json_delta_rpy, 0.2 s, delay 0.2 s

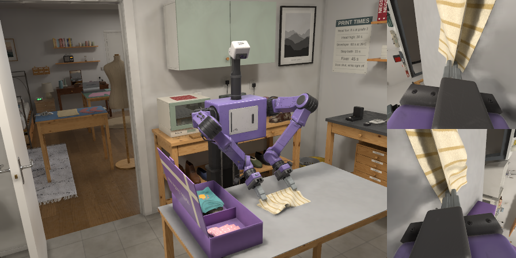R 445 -104 34, 75 3 -66, 66 0 75, 2. L 437 100 34, 75 8 -66, -66 0 -75, 2. Base. Camera 1524 -966 786, -87 40 -27, 43 90 -5

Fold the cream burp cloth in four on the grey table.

{"right": {"grip": 0.00}, "left": {"position": {"x": 0.1, "y": -0.3, "z": -0.2}, "grip": 0.00}}
